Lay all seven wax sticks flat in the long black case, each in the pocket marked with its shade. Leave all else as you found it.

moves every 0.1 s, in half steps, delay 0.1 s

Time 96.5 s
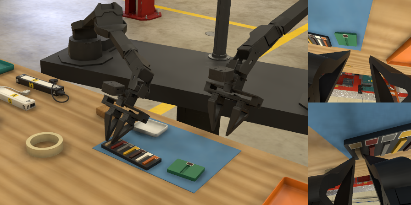C525 R478656527457575449578503438019 L547634503469586460573495432040

R507386488486500495500
R512366493486498493500
R520348499
R527348512485496491521
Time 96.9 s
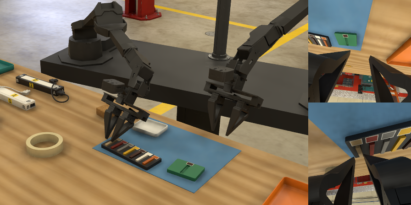C525 R477653527457575450578504438019 L547634503469586460573495432040

R534358526485496491500
R538366534487494491500
R538378534
R534392532486496493500
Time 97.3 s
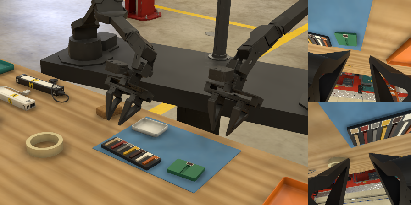C525 R481641531459575448579501439040 L547634503469586460573495432040

R523410521
R515422511
hold
hold
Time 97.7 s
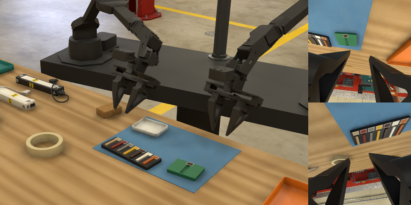C525 R485635536460575447580500440040 L547634503469586460573495432040

hold
hold
hold
hold
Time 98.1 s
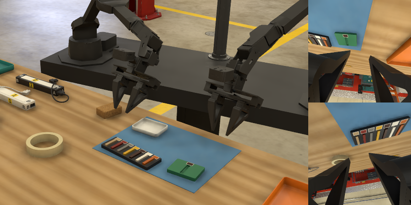C525 R485635536460575446580500440040 L547634503469586460573495432040

hold
hold
hold
hold
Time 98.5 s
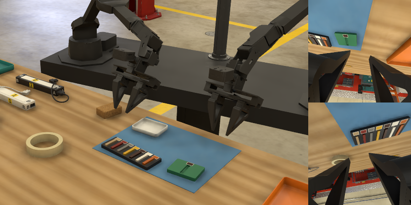C525 R485635536460575446580500440040 L547634503469586460573495432040

done
